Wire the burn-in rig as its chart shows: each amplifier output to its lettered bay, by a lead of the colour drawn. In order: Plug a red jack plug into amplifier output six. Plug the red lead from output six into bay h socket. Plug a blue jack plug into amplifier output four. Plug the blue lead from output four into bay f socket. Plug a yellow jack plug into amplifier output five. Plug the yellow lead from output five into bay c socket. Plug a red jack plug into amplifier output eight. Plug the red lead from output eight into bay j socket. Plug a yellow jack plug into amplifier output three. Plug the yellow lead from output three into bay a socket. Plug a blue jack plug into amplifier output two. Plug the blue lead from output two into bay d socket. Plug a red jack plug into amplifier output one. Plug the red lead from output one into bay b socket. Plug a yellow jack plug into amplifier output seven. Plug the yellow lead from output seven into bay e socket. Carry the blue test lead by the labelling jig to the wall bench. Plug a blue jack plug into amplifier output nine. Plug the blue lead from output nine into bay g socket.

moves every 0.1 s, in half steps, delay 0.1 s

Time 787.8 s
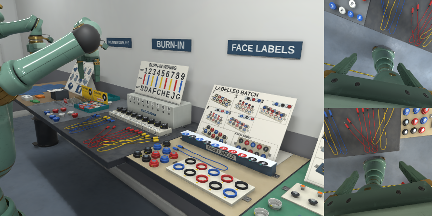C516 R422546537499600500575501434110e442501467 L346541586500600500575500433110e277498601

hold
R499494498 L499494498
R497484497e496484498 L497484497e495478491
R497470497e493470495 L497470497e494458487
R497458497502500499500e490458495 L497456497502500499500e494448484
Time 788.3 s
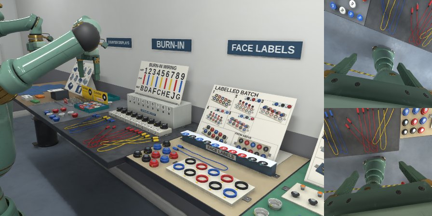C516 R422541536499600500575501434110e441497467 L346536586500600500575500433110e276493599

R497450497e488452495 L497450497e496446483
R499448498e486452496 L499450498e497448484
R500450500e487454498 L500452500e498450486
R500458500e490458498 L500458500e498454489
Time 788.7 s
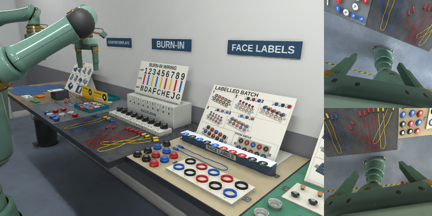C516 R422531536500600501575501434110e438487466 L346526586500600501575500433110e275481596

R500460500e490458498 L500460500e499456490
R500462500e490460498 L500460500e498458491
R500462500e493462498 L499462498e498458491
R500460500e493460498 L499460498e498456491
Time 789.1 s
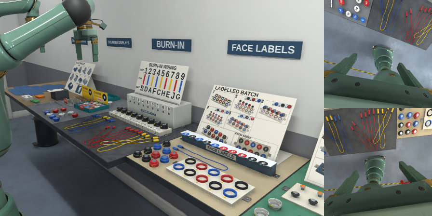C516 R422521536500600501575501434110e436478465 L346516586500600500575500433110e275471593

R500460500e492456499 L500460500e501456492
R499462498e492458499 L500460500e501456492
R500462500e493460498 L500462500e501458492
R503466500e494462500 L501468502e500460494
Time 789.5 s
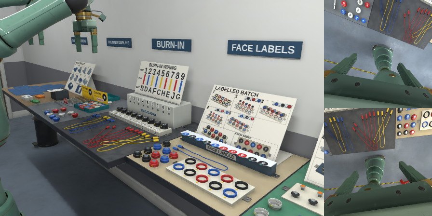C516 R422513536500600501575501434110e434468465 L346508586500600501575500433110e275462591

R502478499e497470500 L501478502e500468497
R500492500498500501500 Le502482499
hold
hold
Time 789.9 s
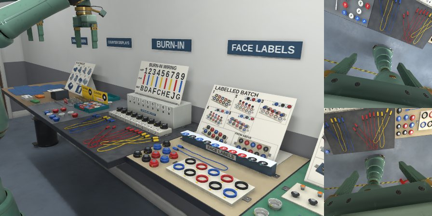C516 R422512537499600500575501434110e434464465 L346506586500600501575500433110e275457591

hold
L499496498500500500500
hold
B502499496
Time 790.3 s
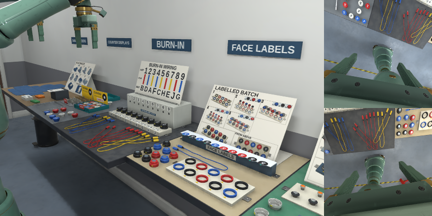C516 R422511536499600500575501434110e434464465 L347506586500600500574500433110e275457591

B506498489
B510498481
B513497473
B516495467
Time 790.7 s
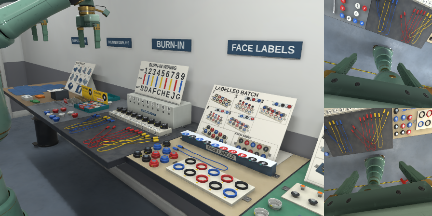C516 R428511533499600500571501430110e436464461 L356506587500600500571500429110e285457596

B519494462
B522493457
B524493453
B525493451
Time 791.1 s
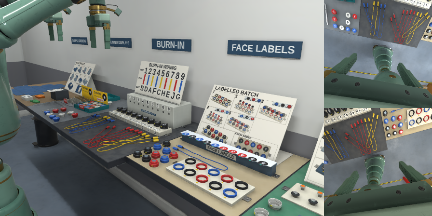C516 R445511521499600500560501420110e442464450 L382506585500600500559500419110e309457604

B525492450
B525492450
B524493452
B522493455
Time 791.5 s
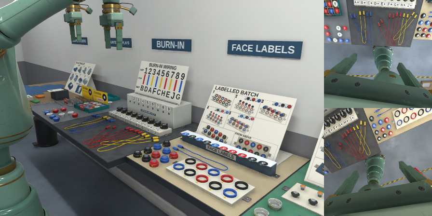C516 R459511508499600500548501413110e446464437 L404506580500600500548500412110e338457609

B520494460
B518495465
B515496471
B511497479
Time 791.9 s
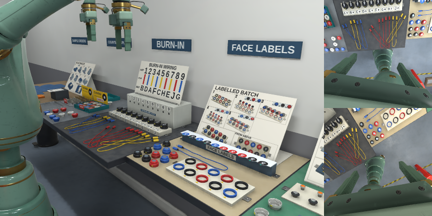C516 R469511495499600501538501407110e448464427 L423506574500600500537500407110e359457610

B507498487
B503499494
hold
hold
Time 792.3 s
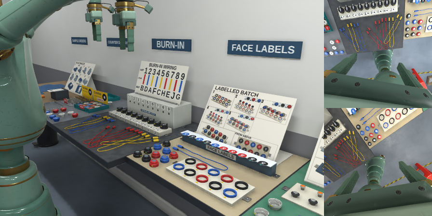C516 R470511494499600501536501407110e448464425 L426506572500600500536500407110e364457609

hold
hold
hold
hold
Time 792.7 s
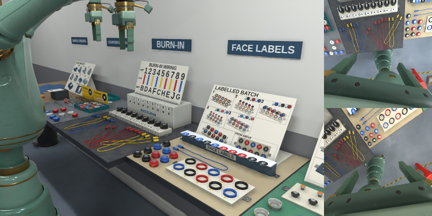C516 R470511494499600501536501407110e448464425 L426506572500600500536500407110e364457610

R493510485500504500500 L500516506502496499460
R487526466500508500500 L502538511506492498460
R479546439500514500500 L504568520510486494460
R471564414500520500500 L506592529515478490460
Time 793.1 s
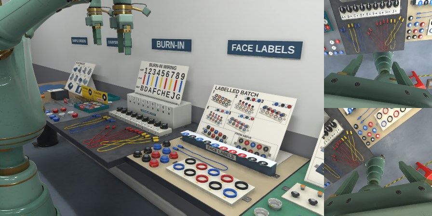C516 R467519484500600501528501404110e448468416 L427518576503600506544504410070e364460612

R464574404500524500500 L508606533516474488460
R462578398500528500500 L507612536518472487460
R462578398500528503500 L507614536518472484474
R462578398500528503500 L507614536520472483500
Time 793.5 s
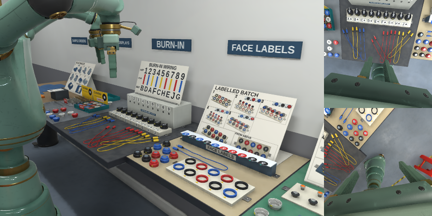C516 R460535464500600501510501401110e441480393 L428540583509598520560510421020e368469615

R462578398498528501500 L507612536518472481500
R462580398498526501500 L507614536517474480500
R465578401498526501500 L507614536516474478500e529576509
R467570407498524501500 L507612536516474478500e526596512
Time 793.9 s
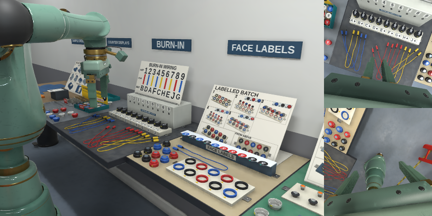C516 R452552442500600502490502401110e425495374 L430565591517592535577510437020e374482617

R473554429497518500500 L509612537514474477500e519608507
R481536453497510500500 L509610537514474477500e510612505
R492518478 L506600534513478478500e501604502
R499504493498502501500 L505584527510484484500e496586498
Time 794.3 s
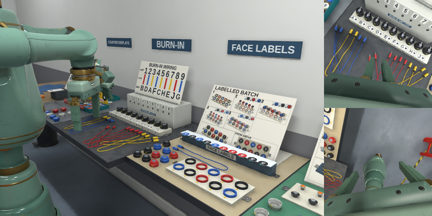C516 R448561431500600501481501402110e413503367 L432589599522585548588503453020e377506618

L504550517506492489500e495554497
L501522507e496524498
L500506503502498496500e500504500
hold
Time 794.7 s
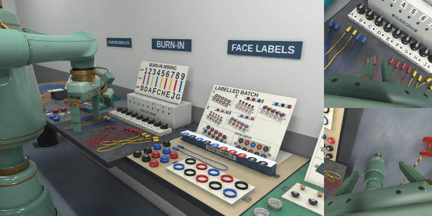C516 R448561430499600501480501402110e413503367 L432597601525582552590500457020e377513617

R500500500 L500498500500500500500
hold
L498502501
L501512504504494499500e505520493
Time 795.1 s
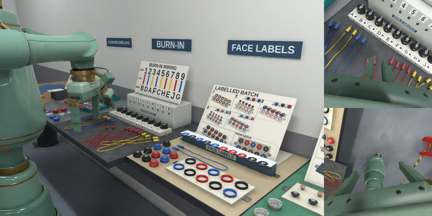C516 R448561430499600501480501402110e413503367 L432597602524582552590500457020e377513617

L504528507510488496500e510542484
L506554513519480494500e518568469
L506574516523474493500e525586455
L502580509518480493500e512588455
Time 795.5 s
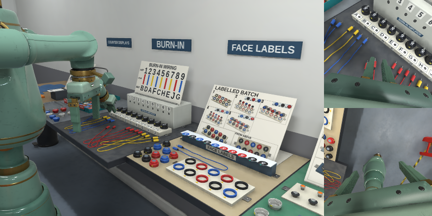C516 R448561430499600501480501402110e413503367 L433608604519574565596502471020e381527611

L500572503512490495500e495576464
L498550501e490552477
L498528501e490528488
L500510500
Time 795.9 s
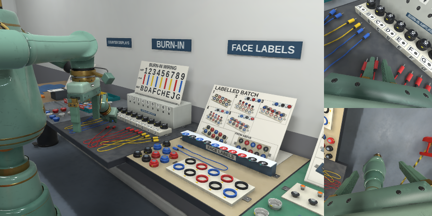C516 R448561430499600501480501402110e413503367 L433620605517570569597501475020e380539605

hold
L499500498
hold
L498502501
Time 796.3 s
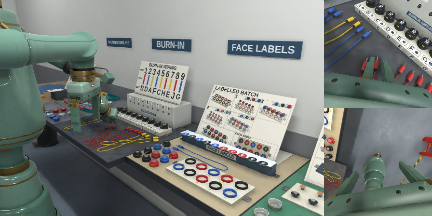C516 R448561430499600501480501402110e413503367 L433620605517570569597501475020e379539605

L498516501e493516495
L498528501e487528491
L498530501e488528489
L500524500e491522489
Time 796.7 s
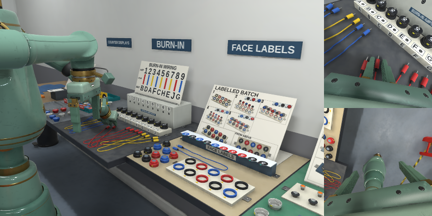C516 R448561430499600501480501402110e413503367 L433625605517570569597501475020e378544603

L499516498e491516492
L499510498499500498480e493510495
Le495506497
hold
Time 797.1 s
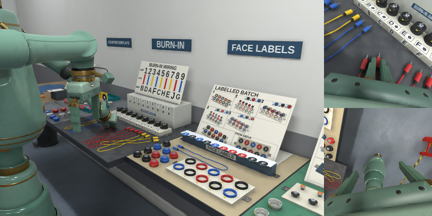C516 R448561430499600501480501402110e413503367 L433627605517570569597501475011e376546601

hold
L500502500
L500486500e489500509
L500462500500502500500e480498517
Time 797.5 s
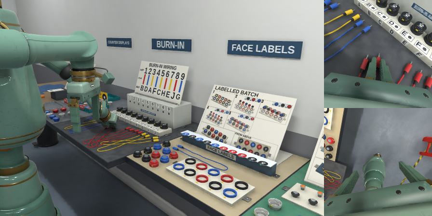C516 R448561430499600501480501402110e413503367 L433625605518570569597501475011e375546602

L500428500500504500500
L501402502498508501500
L503388500498520501500
L507388502498532501500e472438553
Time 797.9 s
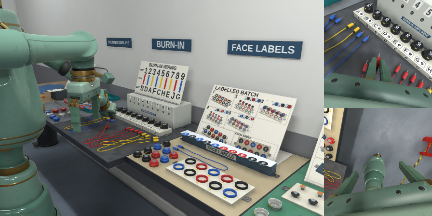C516 R448561430499600501480501402110e413503367 L433607604523571566594501466011e369540611

L521386506498542501500e472428553
L536388511498548501500e467428547
L562400523500546500500e481434533
L587420533503542497500
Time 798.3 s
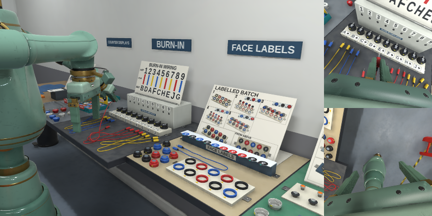C516 R448561430499600501480501402110e413503367 L442583607543572554578501437010e364524621

L598470540503532497500
L600520546503520497500
L600558546502510496500e556522467
L596582544e567530452
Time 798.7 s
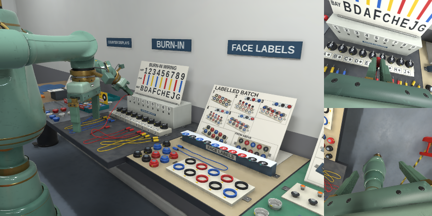C516 R448561430499600501480501402110e413503367 L464585617552571548567502425010e372524617

L588586540
L571580533
L547572523
L526558515
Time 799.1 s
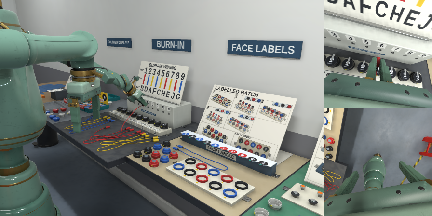C516 R448561430499600501480501402110e413503367 L480603625552571548566501425010e386532603

L512538508
L507516505
hold
hold
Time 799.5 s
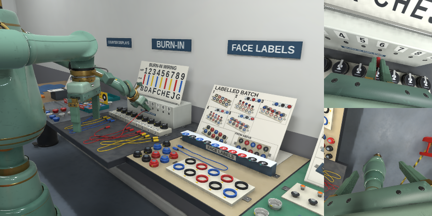C516 R448561430499600501480501402110e413503367 L482608626553570547566501425010e389535598

L498500501
hold
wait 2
L500498500
L503496503
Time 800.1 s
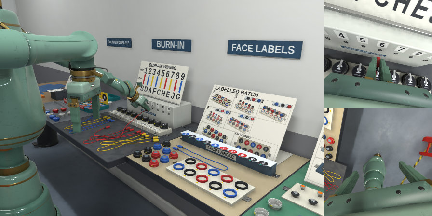C516 R448561430499600501480501402110e413503367 L482608626553570548566501425010e389535598

L505496506
L508498506
L511498509
L509498508
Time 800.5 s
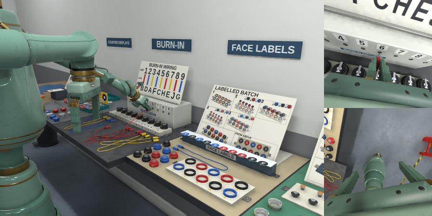C516 R448561430499600501480501402110e413503367 L484608628553571547566501425011e391535596

L507498508
hold
hold
hold
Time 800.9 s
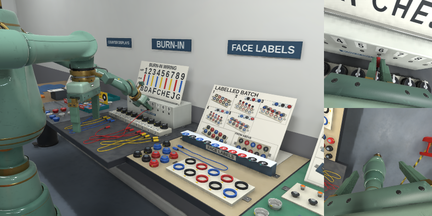C516 R448561430499600501480501402110e413503367 L484608628553571547566501425010e392535595

hold
L508502509
L516502515
L517502517501500502500
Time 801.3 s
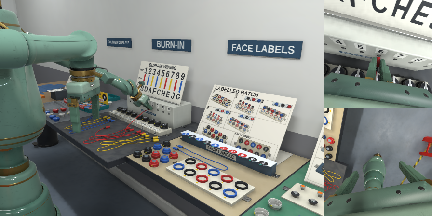C516 R448561430499600501480501402110e413503367 L485608629552571547566501425011e394536592

L520500520
L520500520
L512500514
L503504503500500500500
